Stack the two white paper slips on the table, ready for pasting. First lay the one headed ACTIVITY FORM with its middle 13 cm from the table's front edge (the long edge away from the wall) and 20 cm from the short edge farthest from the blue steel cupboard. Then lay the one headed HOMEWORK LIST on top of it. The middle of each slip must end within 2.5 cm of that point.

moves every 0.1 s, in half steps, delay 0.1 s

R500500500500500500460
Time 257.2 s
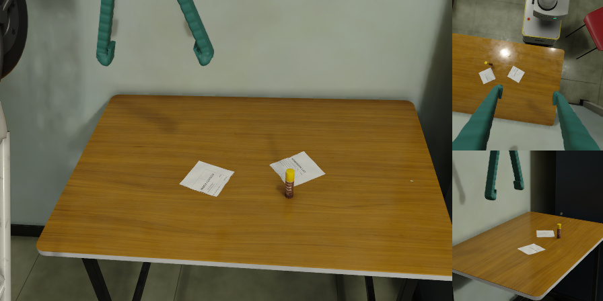C541 R457634478500600500400500508190e431547353

R510504493500502500460
R524510481500504500460
R535528469500508500500
R543552463500512500500
R546570461500516500460
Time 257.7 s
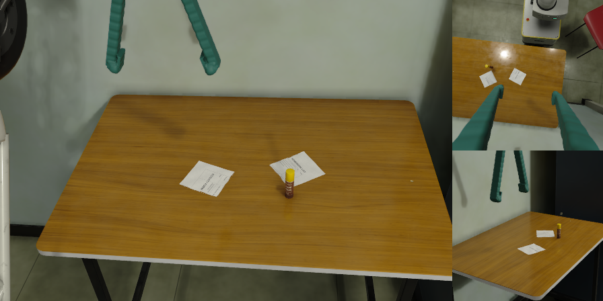C541 R463641472499600500401500514175e434544348

R546580461501518499460
R540588466500520497460
R537592469500520497460
R532594472499520499460
R529594475500522500465
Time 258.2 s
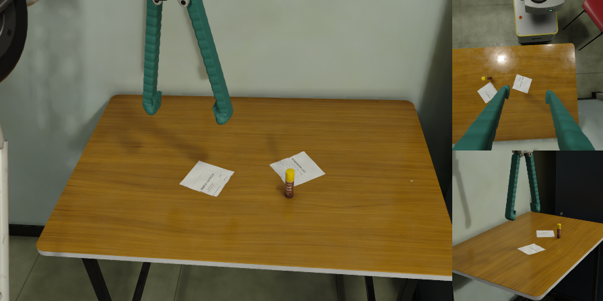C541 R474664463499600500405500532130e437542342

R525598480501520499500
R522596480500518497500
R517590485500514497500
R512580490500510500500
R507560493500506500500
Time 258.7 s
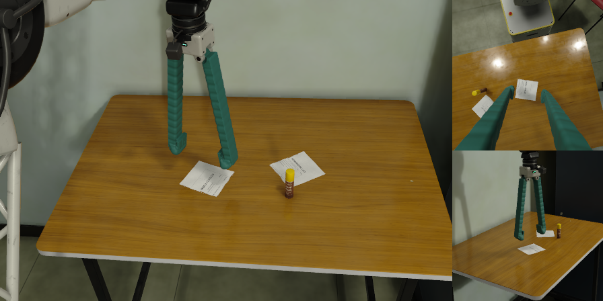C541 R479687459500600500411500545104e440543343

R504544498
R500524500
R500508500
hold
R500500500
hold
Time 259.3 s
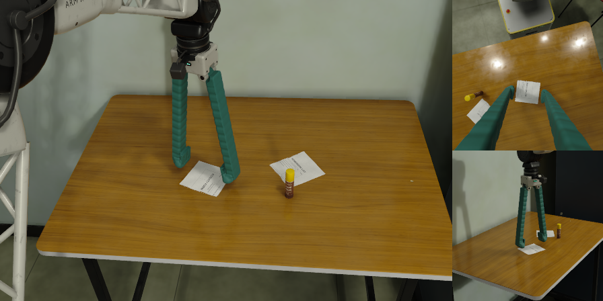C541 R480696458500600500412500547104e441544345

R500502500
R500506500
R499510499
R499512499
R500512500
R500512500
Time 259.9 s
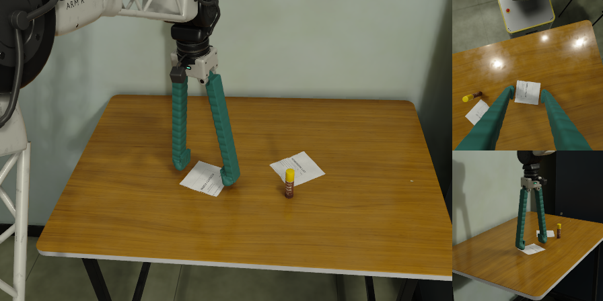C541 R480698458500600500412500547104e441544346

R499510499
R499510499
R500512500
R501512501
R500510500
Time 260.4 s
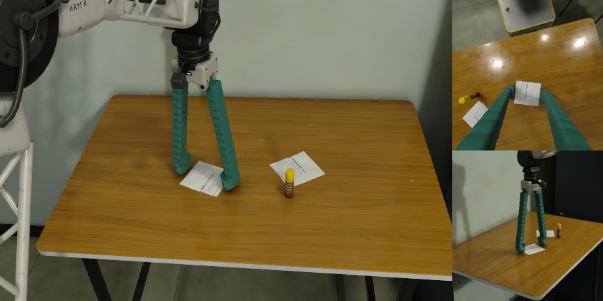C541 R479701458500600500412500547104e441545347

R500510500
R500512500
R500500500
hold
hold
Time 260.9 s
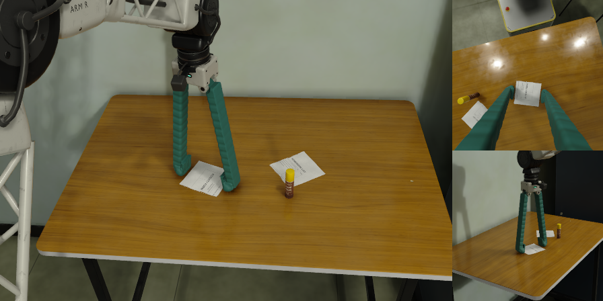C541 R479702458500600500412500547104e441545347

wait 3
R500500500500500500490
R501500501500500500490
R501500501500500500490
hold
hold
R500500500500500500460
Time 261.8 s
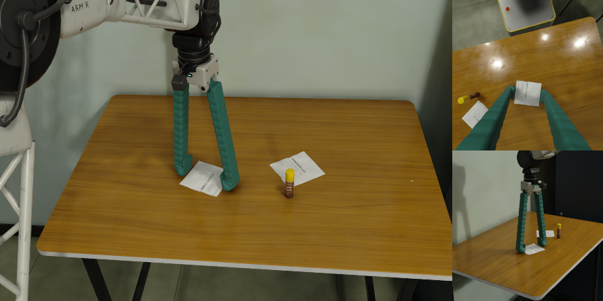C541 R479702459500600500411500547094e441545347

R500500500500500500460
R500500500500500500460
R500500500500500500490
R500500500500500500460
R500500500500500500490
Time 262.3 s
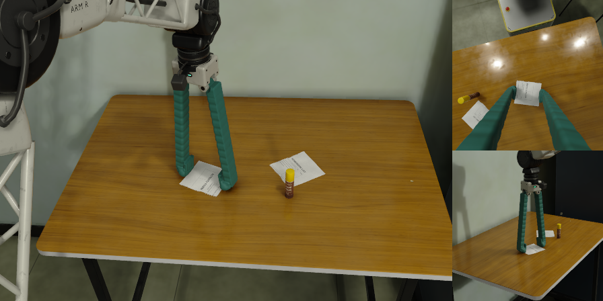C541 R480702458500600500412500547084e442545347

R500502500500500500490
R500502500500500500490
R500502500500500500490
R500502500500500500490
R500502500500500500490
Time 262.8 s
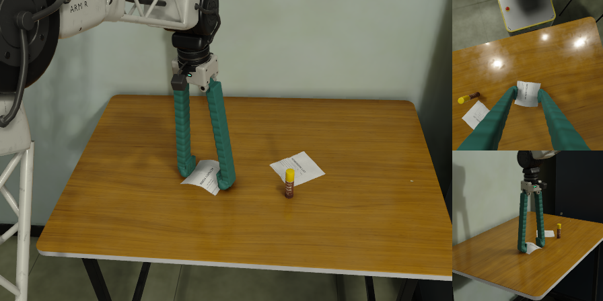C541 R480702458500600500411500547077e441545347

R500502500500500500490
R500502500500500500490
R500502500500500500490
R500504500500500500490
R500504500500500500490
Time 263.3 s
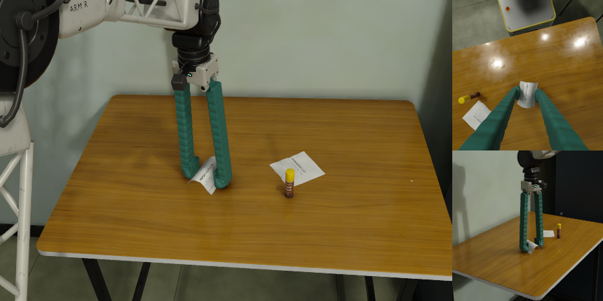C541 R480701458500600500412500547054e441545347

R500504500500500500490
hold
R500504500
hold
R500504500
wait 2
R500494500
R500480500
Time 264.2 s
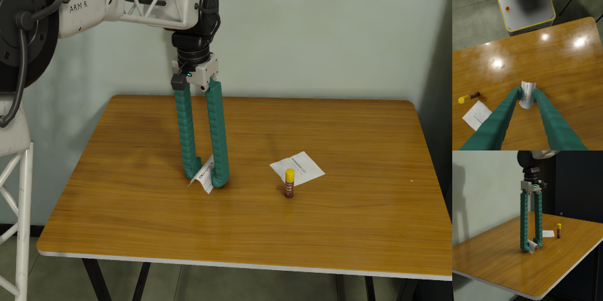C541 R480701458500600500412500547044e441545347

R500464500
R500458500
R499472499
R500490500
hold
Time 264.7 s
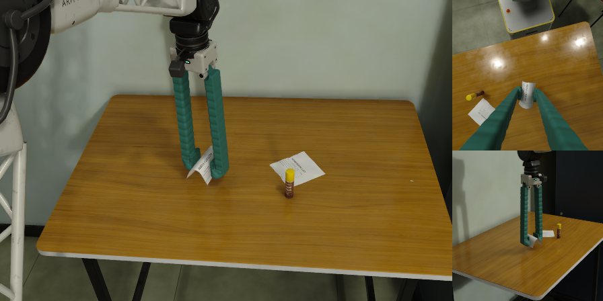C541 R480694458500600500412500547044e440543344

hold
R484494491500496500500
R466486481500492500500
R444478469500488500500
R431478459500484500500
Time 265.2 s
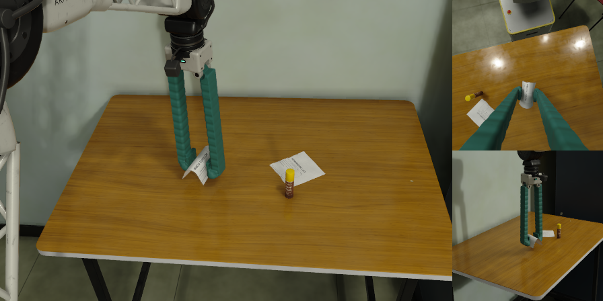C541 R475692456500600500410500543044e437541340

R420480454500478500500
R415488453499476501500
R417496454499476501500
R424504455497478503500
R432512461497482503500
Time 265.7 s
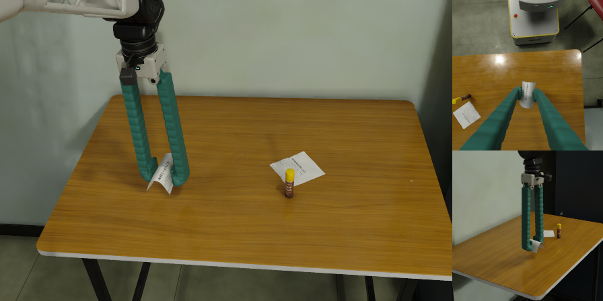C541 R453689444502600501403501524044e426534326

R440522468499484504500
R453526474500488503500
R464530480500490503500
R476534485497494503500
R486532492
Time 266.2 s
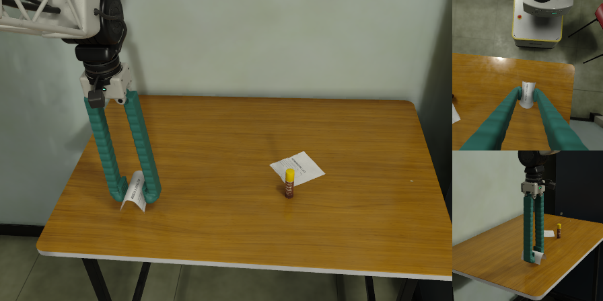C541 R441694437501600501401501513044e422532322

R493528496
R497520497501500501540
R500510500501500501540
R500502500500500500540
R500500500500500500540
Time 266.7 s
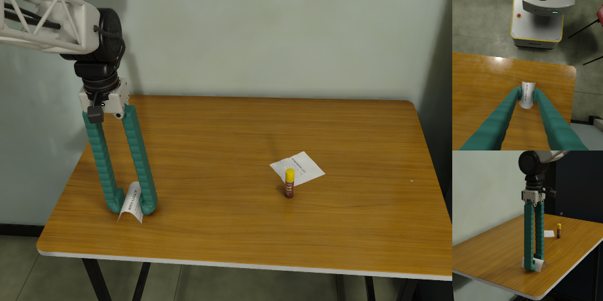C541 R439701436500600500401500512046e422533324

R500500500500500500540
R500500500500500500540
R500500500500500500534
hold
hold
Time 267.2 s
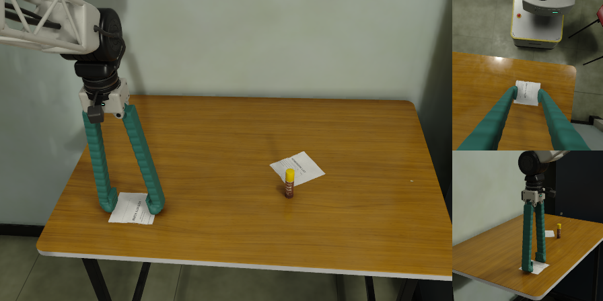C541 R439701436500600500401500512088e422533324

hold
hold
hold
R509482503500500500504
R521466506500498500500
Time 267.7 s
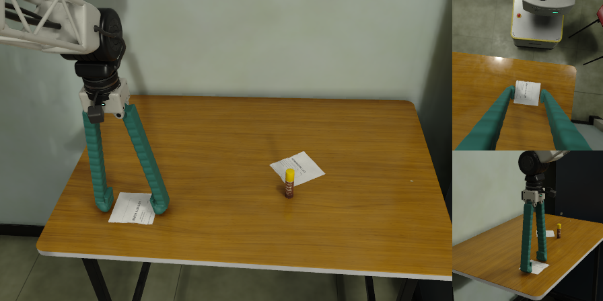C541 R439700436500600500401500512100e422533324

R548460513500494500500
R573464522500490500500
R591472529500486500500
R597478528499484499500
R601486530500482497500
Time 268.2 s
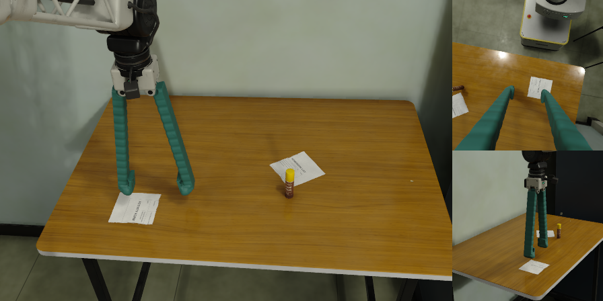C541 R456691441499600500400499503104e428534325

R601490530500482497500
R601494530500480497500
R601498530501480496500
R601500530501480496500
R601502530501480496500
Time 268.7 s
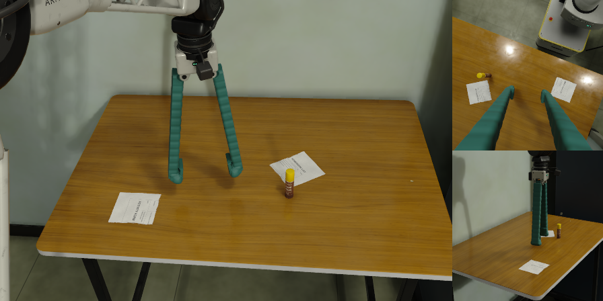C541 R486689449498600500401498483104e442540337

R601504530501480496500
R600504528501480496500
R601508530501480496500
R600512531500482497500
R598516530500484497500
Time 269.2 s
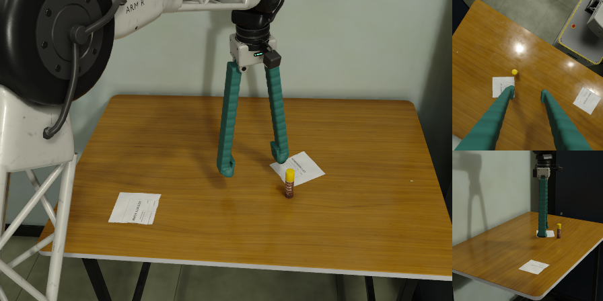C541 R513691457498600499406498465104e457549348

R597518528501486496500
R584520525503490497500
R568522521503492497500
R546524516
R527520509
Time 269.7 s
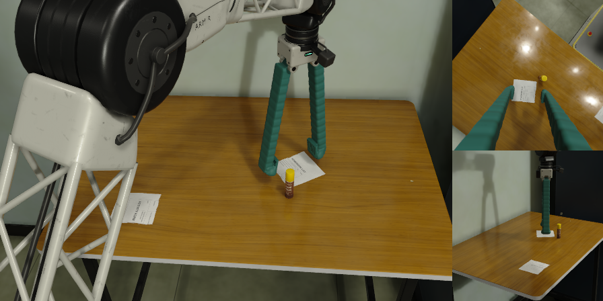C541 R532696463498600500410498457104e468558356

R511514503
hold
hold
hold
R500508500
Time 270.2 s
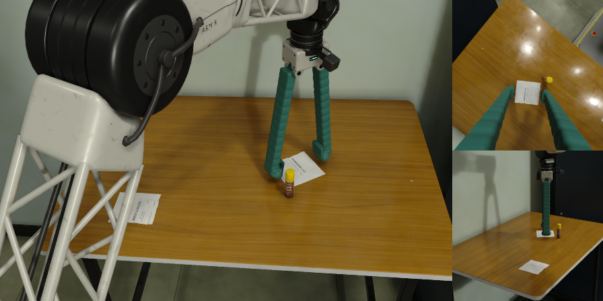C541 R535698463500600500410500457104e470559357

R500518500
R500520500
R500512500500500500460
R499506501500500500460
R499502501500500500460
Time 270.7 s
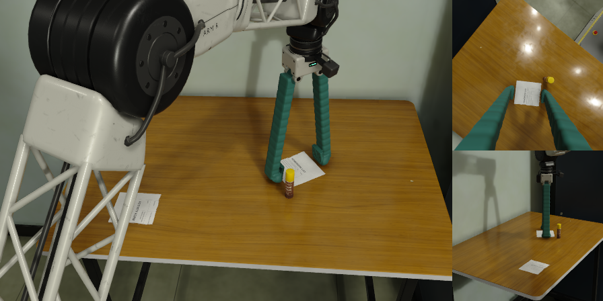C541 R535702463500600500410500457104e470560358

hold
R500502500500500500460
R500502500500500500460
R501502501500500500490
R500502500500500500490
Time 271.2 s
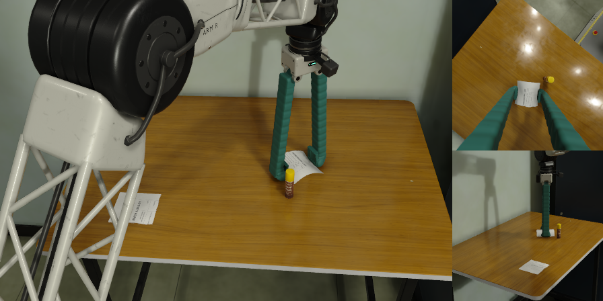C541 R535701464500600500410500457067e470560358

R500504500500500500490
R500504500500500500490
hold
R500504500500500500495
hold
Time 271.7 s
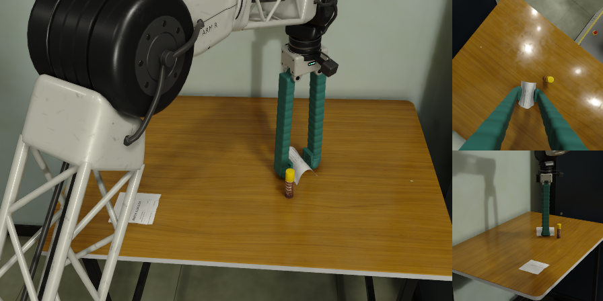C541 R535701464500600500410500457045e470560358

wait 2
R500494500
R500480500
R500464500
R500458500
R500472500
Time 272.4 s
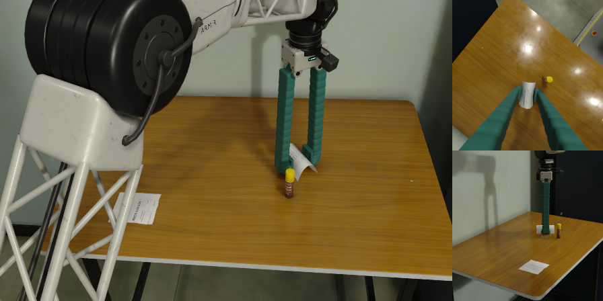C541 R535697464500600500410500457045e470559357

R500490500
hold
hold
R485498513
R465494528500504500500
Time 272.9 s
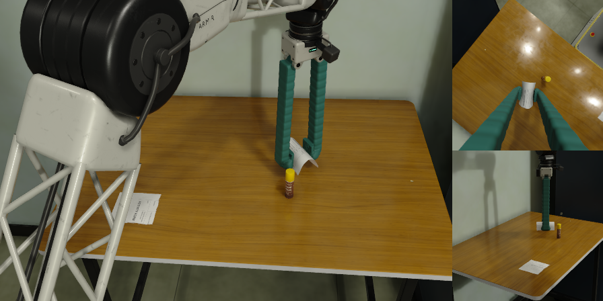C541 R534694464500600500410500457045e469559357

R445490541500508500500
R426488549500510500500
R414490550500510500500
R406490546500512500500
R402488539501514501500
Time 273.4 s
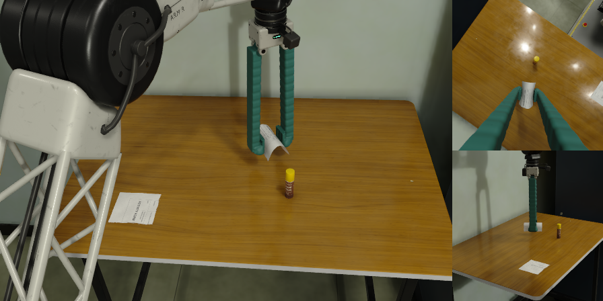C541 R514691477501600499406501465045e459560363

R399488531501516501500
R397490518501516501500
R396492509500516503500
R395492494502516504500
R396494484502516504500
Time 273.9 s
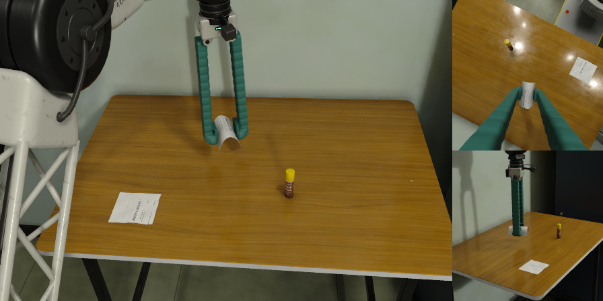C541 R489689482501600499402501478045e448557364

R400496469500516503500
R404500459500518503500
R409500447500518503500
R415502439500516503500
R422506429499514504500
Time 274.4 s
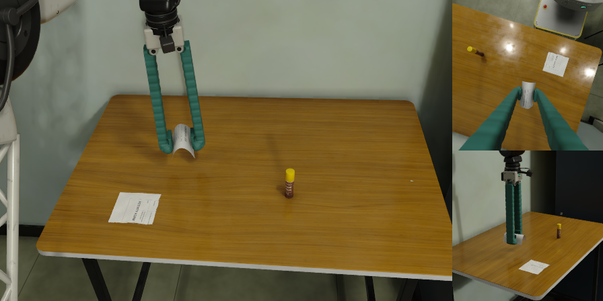C541 R461689470501600501400501495045e432545349

R430506423499514504500
R438510422497514503500
R447512422497512503500
R457516429497510503500
R464516433499508501500
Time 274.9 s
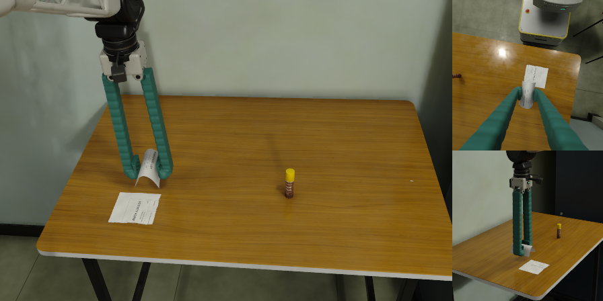C541 R445692450501600501400501507045e425536332

R473520441499508501500
R479520450497506503500
R485524461
R489524471
R494520480
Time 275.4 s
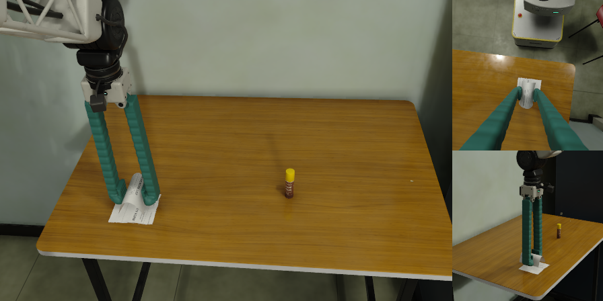C541 R439698437500600500401500511045e422533324

R495518490500502500540
R499510499500502500540
R500504500500500500540
R501500499499500501540
R500498497500500500540
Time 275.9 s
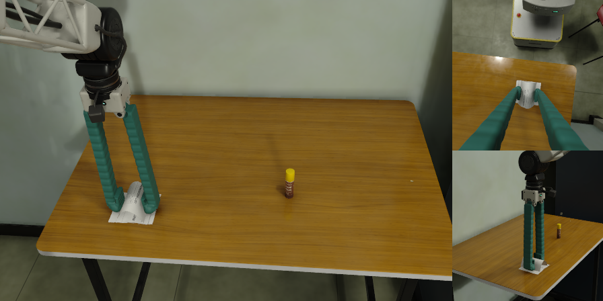C541 R439700436500600500401500512059e422533324

R500500500500500500540
R500500500500500500532
hold
hold
hold
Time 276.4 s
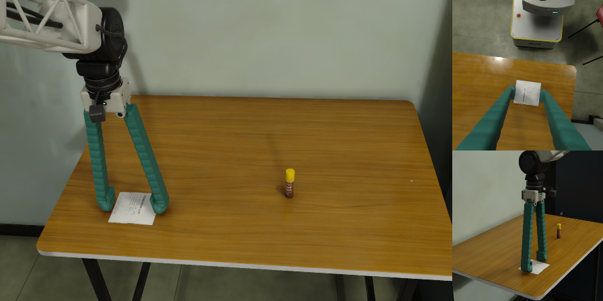C541 R439700436500600500401500512100e422533324

hold
hold
R499478499500500500530
R497452494
R497424483
R496410472
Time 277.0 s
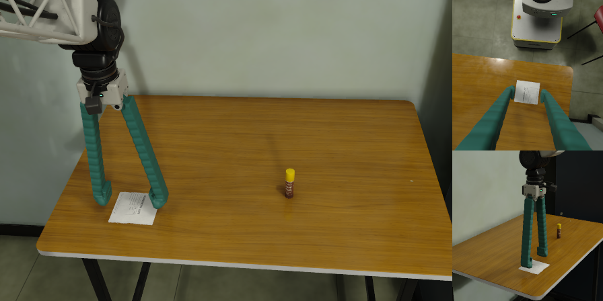C541 R439691435500600500401500512100e421531319

R496406460
R495414459
R495432470
R498454484
R501480496
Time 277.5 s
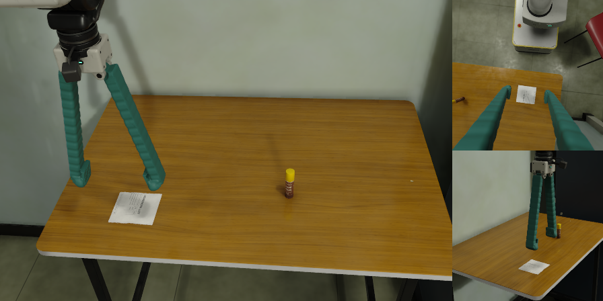C541 R438671426500600501401500512130e419527304

R501492499
hold
hold
hold
hold
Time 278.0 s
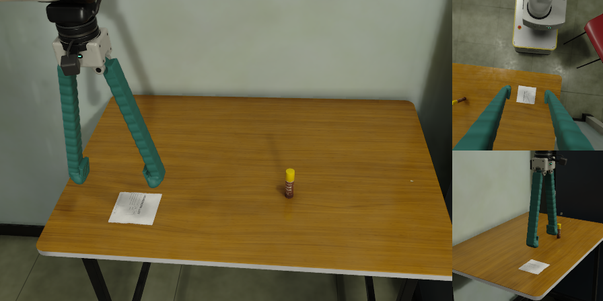C541 R438670426500600500401500512130e419527304

hold
hold
hold
hold
hold
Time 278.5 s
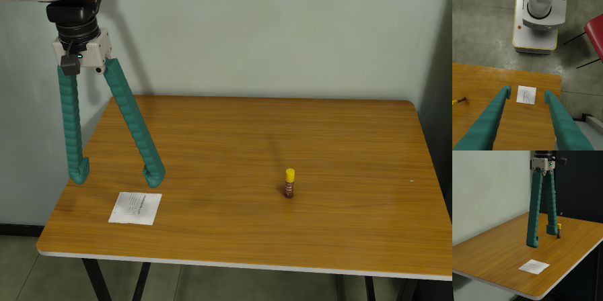C541 R438670426500600500401500512130e419527304

hold
hold
hold
hold
hold
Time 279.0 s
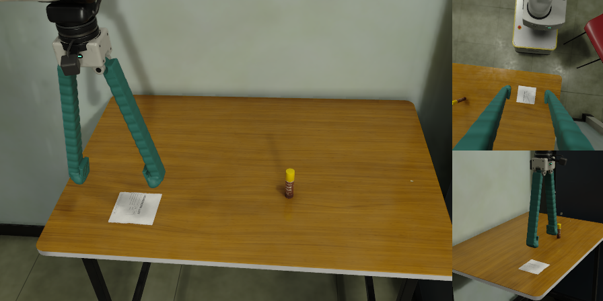C541 R438670426500600500401500512130e419527304

done
